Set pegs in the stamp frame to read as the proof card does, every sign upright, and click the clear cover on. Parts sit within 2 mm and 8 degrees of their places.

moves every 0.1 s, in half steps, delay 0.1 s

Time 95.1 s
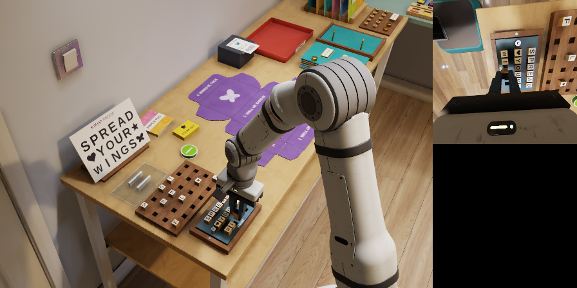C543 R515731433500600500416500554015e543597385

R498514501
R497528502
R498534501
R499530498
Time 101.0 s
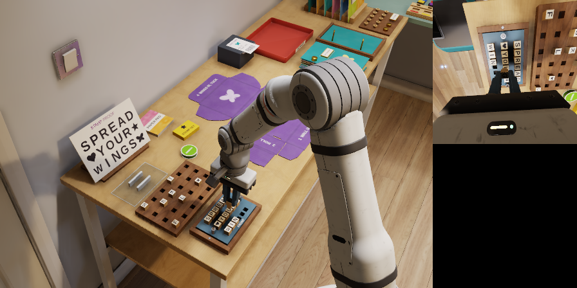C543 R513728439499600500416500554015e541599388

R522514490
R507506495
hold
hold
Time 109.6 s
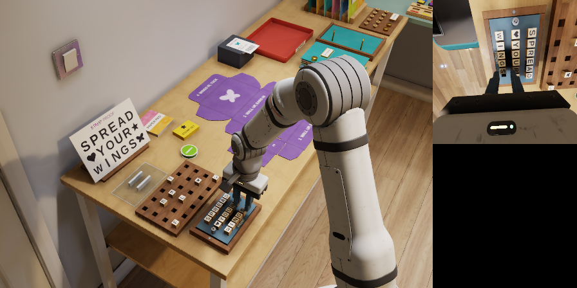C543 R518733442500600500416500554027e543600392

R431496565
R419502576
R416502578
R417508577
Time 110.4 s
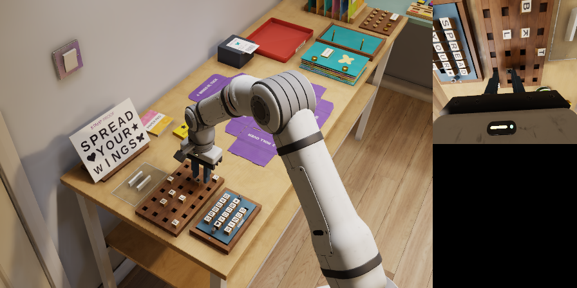C543 R490736469500600500416501554027e528618407

hold
hold
R502500499
hold
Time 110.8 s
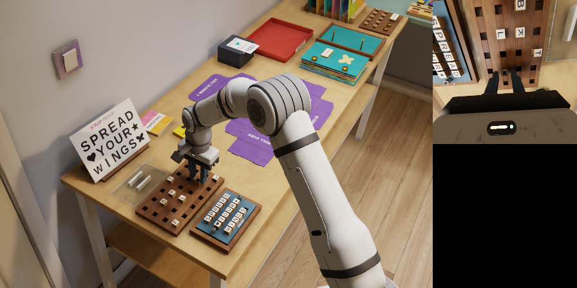C543 R489737470500600500416500554027e526620409

hold
hold
R502500499
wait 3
R501512502
R501522502
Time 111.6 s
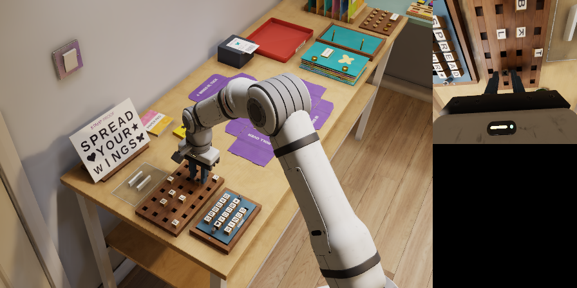C543 R489738470500600500416500554027e526620409

R501520502
R501510502
hold
R500502500
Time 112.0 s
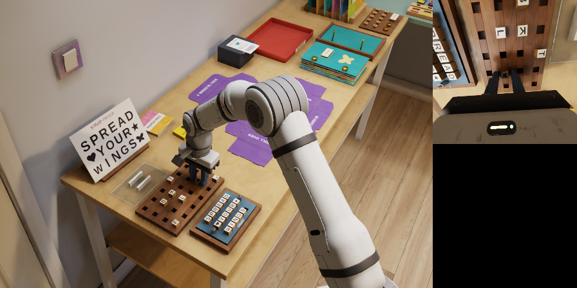C543 R489741470500600500416500554027e526622410

R500500500500500500473
hold
hold
hold
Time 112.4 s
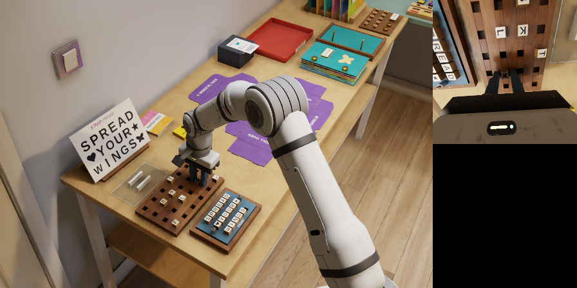C543 R489741471500600500416500554020e526622410

hold
hold
R499496498
R499476498
R502454499
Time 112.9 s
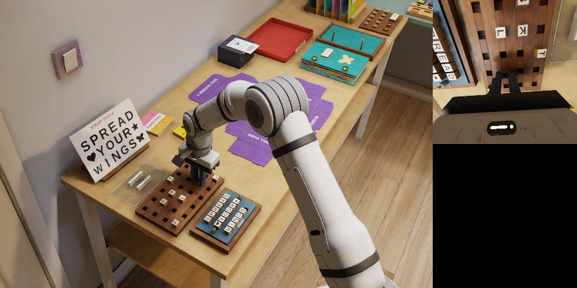C543 R489741471500600500416500554015e526622410

R513442491
R528444481
R551458462
R576474445
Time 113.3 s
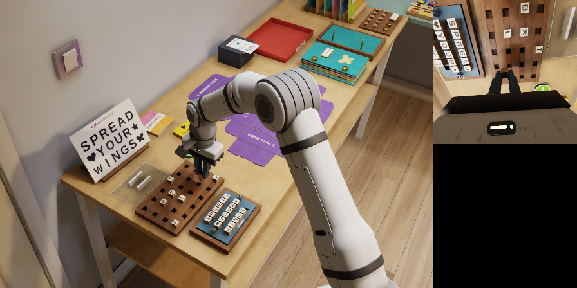C543 R493730468500600500416500554015e529615405

R590488433
R593496430
R591502432
R586504438
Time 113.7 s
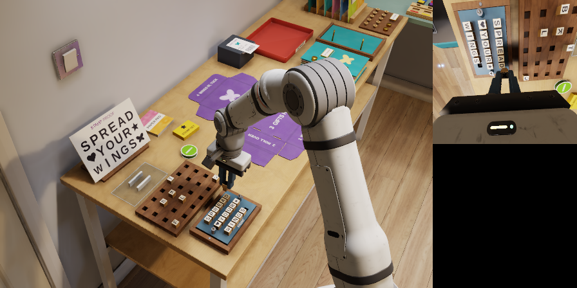C543 R511728454499600500416499554015e539604396

R565510453
R540516470
R517514486
hold
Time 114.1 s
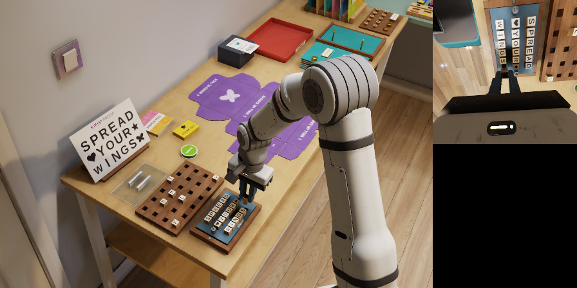C543 R523730445500600500416500554015e546599391

hold
hold
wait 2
R499516498
R499530498
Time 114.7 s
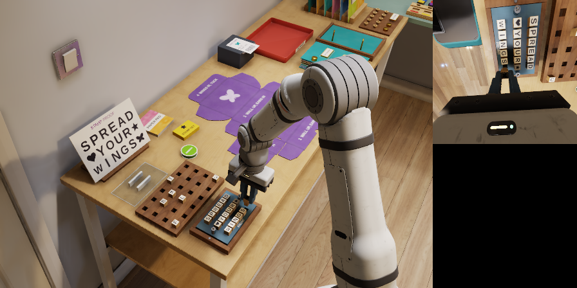C543 R523730445500600500416500554015e546599391

R497534500500502500500
R498530501
R500526500
R500520500
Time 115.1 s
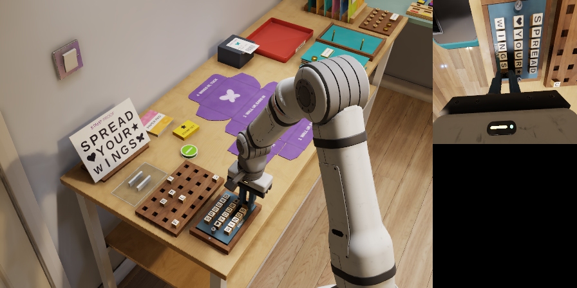C543 R523736445500600500416500555015e544602395

R502512499
hold
hold
R500502500499500498510
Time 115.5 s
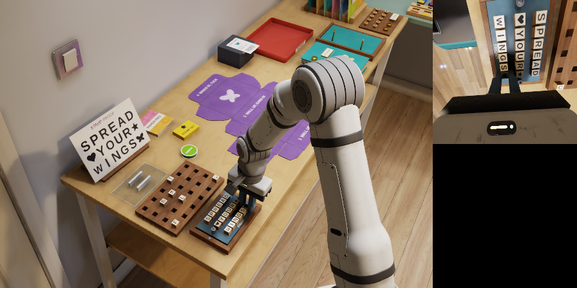C543 R523739445499600500416499555015e543604397

R500502500499500498508
hold
hold
R500488500
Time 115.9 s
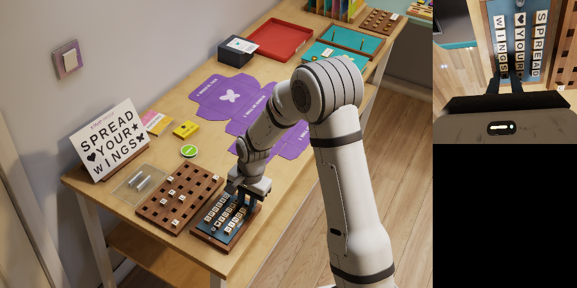C543 R523740445500600499416500555023e543604397

R500468500
R492458503501500502509
R479466508
R453480516500500500531
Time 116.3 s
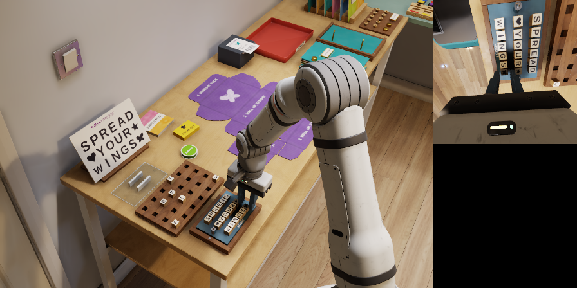C543 R522735445500600500416500555023e544601394

R420492529
R397500538
R388502542
R387500540
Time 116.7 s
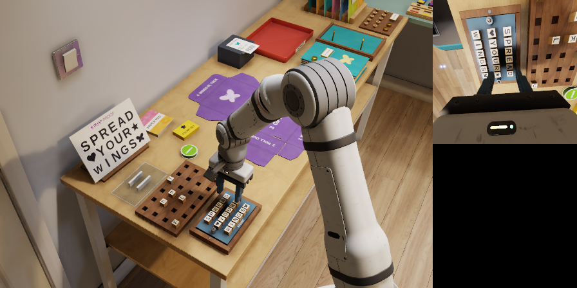C543 R507732450500600500416500555051e537605396

R387500540
R385500541
R385500541
R385500541
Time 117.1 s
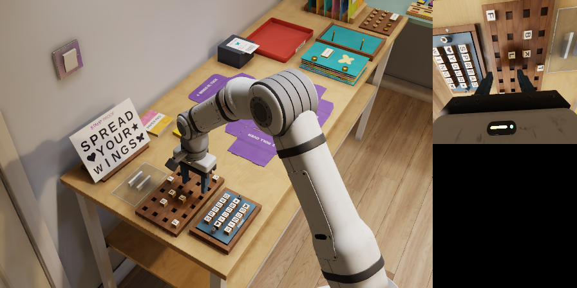C543 R483732459500600500416500555054e525614401

R387500540
R389508541
R391518539
R409528534
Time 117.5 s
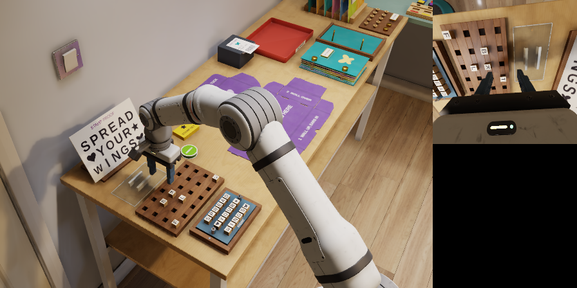C543 R460732467501600500416500555054e512629406

R437534525
R466528514501498502500
hold
R498502501
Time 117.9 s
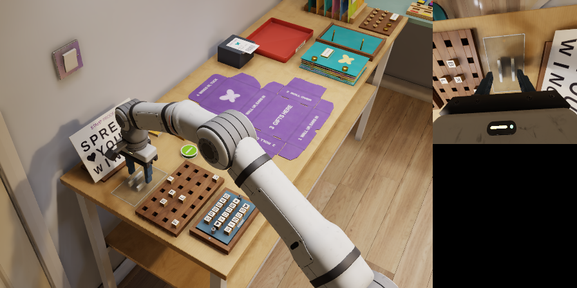C543 R445739473501600500416500555054e504644410

hold
hold
R500510500
R500522500
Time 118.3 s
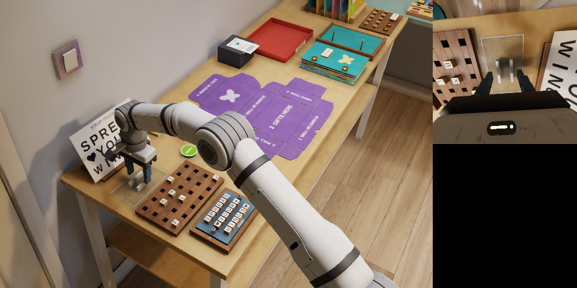C543 R445739473500600500416500554054e504645410

R500526500
R500522500
R500514500
R500510500
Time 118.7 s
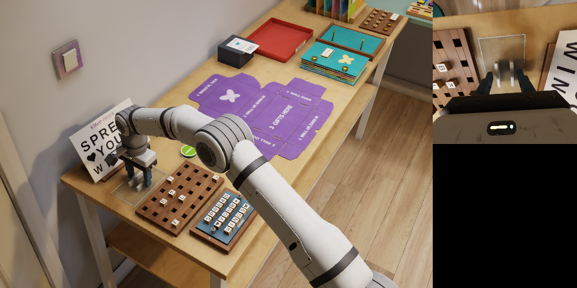C543 R445743473500600500416500554054e503647411

hold
hold
R501498502500500500460
R500498500500500500460
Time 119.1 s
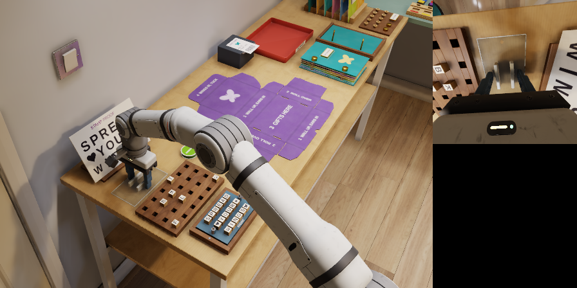C543 R445745473500600500416500554054e503648411

R500500500500500500460
R500500500500500500460
R500500500500500500460
hold
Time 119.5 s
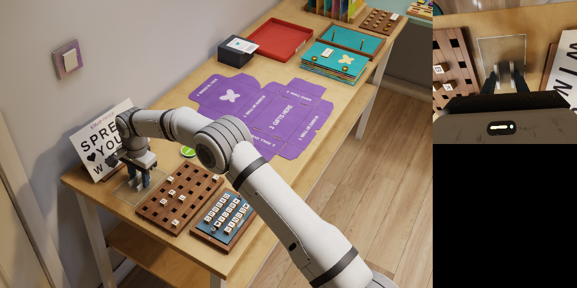C543 R445745473500600500416500554038e503648411

R502496499
R502486499
R500470500
R500452500
R502440499
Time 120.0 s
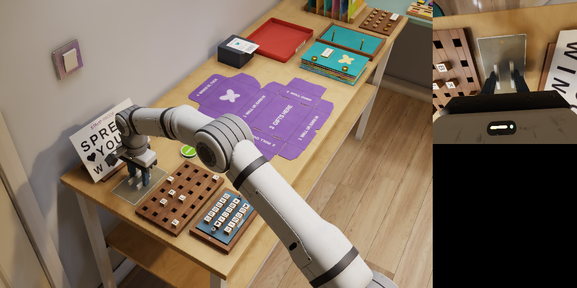C543 R445742473500600500416500554038e503646411

R513442494
R529452485
R554470472
R576484459
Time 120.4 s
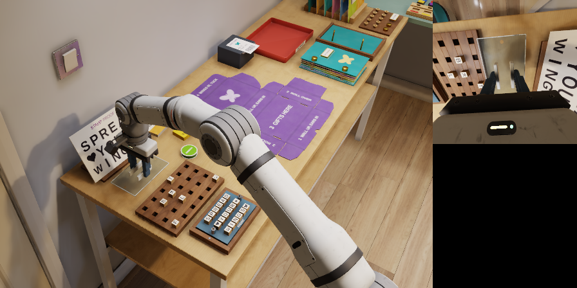C543 R447731472500600500416500554038e506638408

R591494452
R594496449
R597498450
R597500450
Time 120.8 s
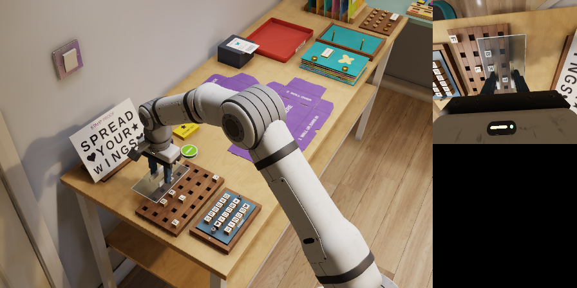C543 R465729462500600501416499554038e516621402

R597498450
R595498448
R595498448
R594498449
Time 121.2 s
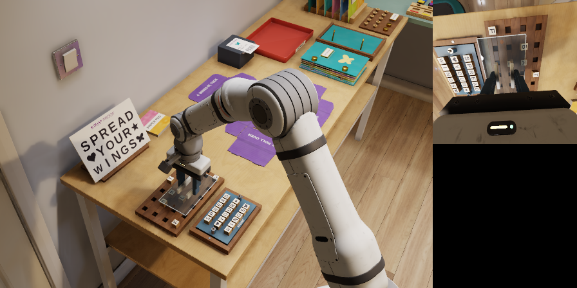C543 R482729453499600500416499554038e527609396

R592498453
R586500455
R565508464
R541512479
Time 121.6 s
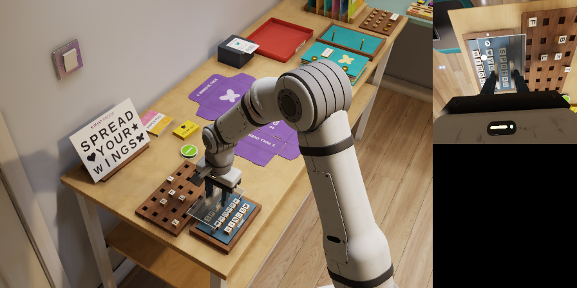C543 R502729443499600500416499554038e537601390

R518510490
hold
hold
hold
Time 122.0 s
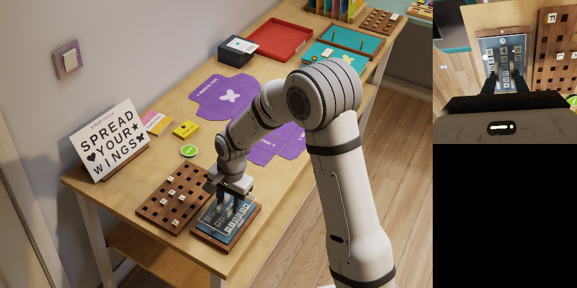C543 R509731439500600500416500554038e539600389

R498504501500502500500
R498508501
R498512501
R500512500
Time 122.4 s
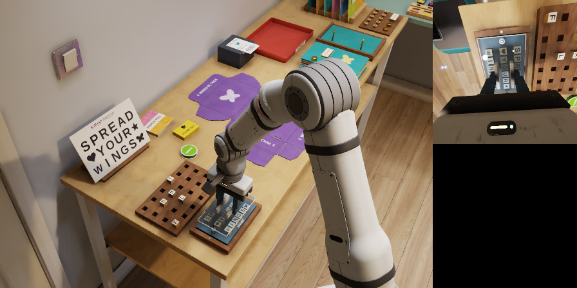C543 R509732439500600500416500555038e539600390

R500512500
R500512500
R500514500
R500518500
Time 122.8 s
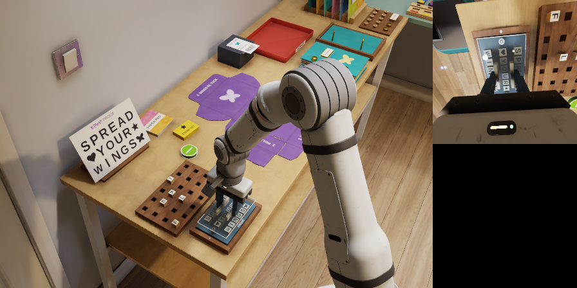C543 R509734439500600500416500555038e538602391

R500524500
R500528500
R500530500
R500532500
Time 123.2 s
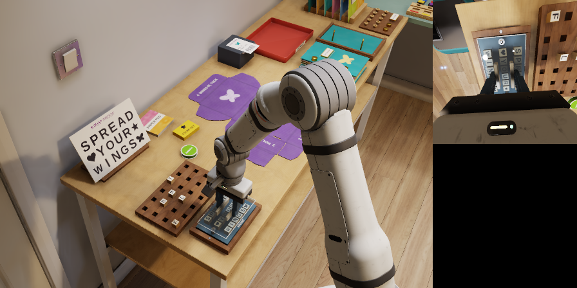C543 R509735439500600500416500555038e537602392

hold
R500530500
R500520500
R500510500
R500502500
R500496500
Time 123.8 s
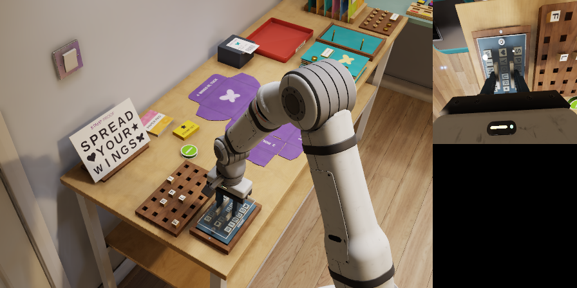C543 R509735439500600500416500555038e538602391

R500492500
R500488500
hold
hold
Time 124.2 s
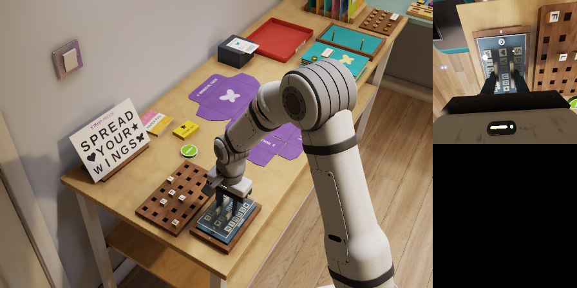C543 R509734439500600500416500555038e538601390

R500496500
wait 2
R500500500
R500506500
R502506499
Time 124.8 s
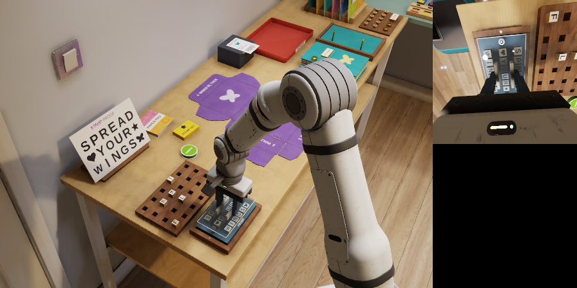C543 R509734439500600500416500555038e538601390

R502504499500500500516
hold
hold
hold
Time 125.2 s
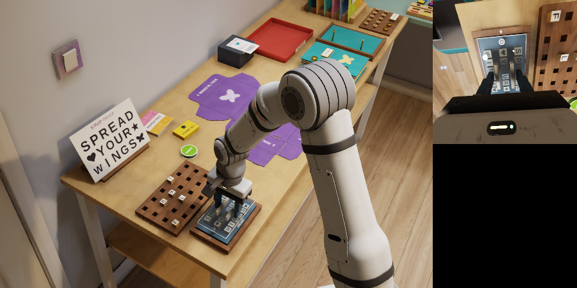C543 R509735439500600500416500555049e538602391

R500498500
R500482500
R500460500500500500508
R503436498
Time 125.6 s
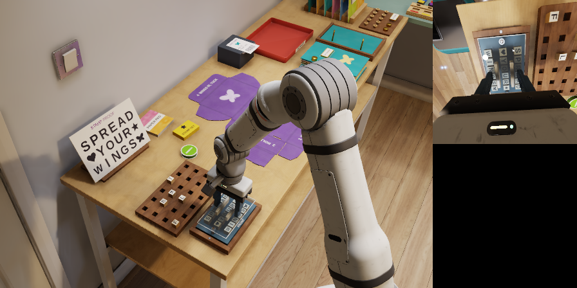C543 R509733439500600500416500555054e538601390

R508420494500500500516
R518410487
R525410483
R527430483
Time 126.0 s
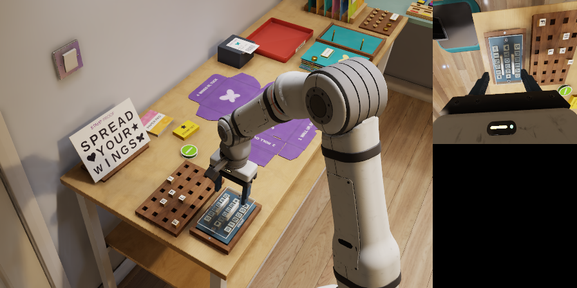C543 R512716437500600500416500555070e545594380

R522454487
R511478492
hold
hold
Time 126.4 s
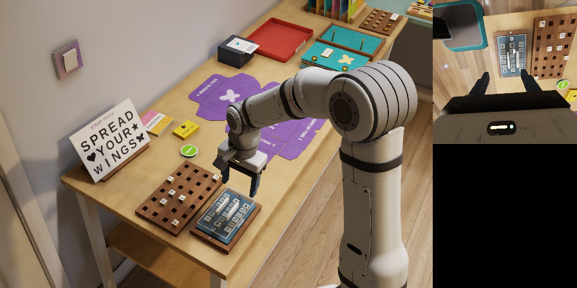C543 R515707435500600500416500555070e551590371

hold
hold
hold
hold
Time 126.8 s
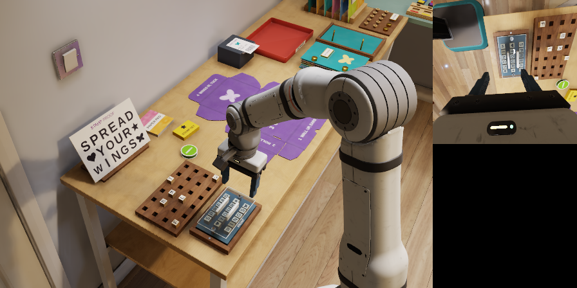C543 R515707435500600500416500555070e551590372

hold
hold
hold
hold
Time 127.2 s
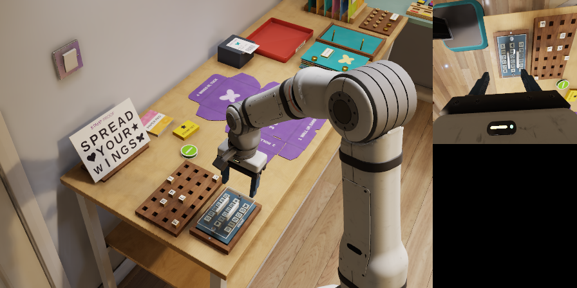C543 R515707435500600500416500555070e551590372

done
